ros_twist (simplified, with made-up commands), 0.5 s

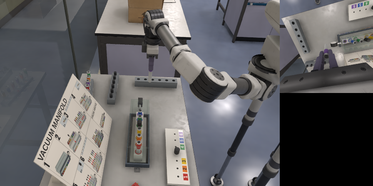R 686 -120 246, 0 0 -100, -1 100 0, 15. Base. Camera 724 775 827, 1 -77 -64, -100 -3 3

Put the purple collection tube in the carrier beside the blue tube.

twist: {linear: {x: 0.066, y: 0.193, z: -0.039}, angular: {x: 0.00, y: 0.00, z: 0.00}}
gripper: {position: 0.000}
cmd_vel: {linear: {x: 0.000, y: 0.000}, angular: {z: 0.000}}
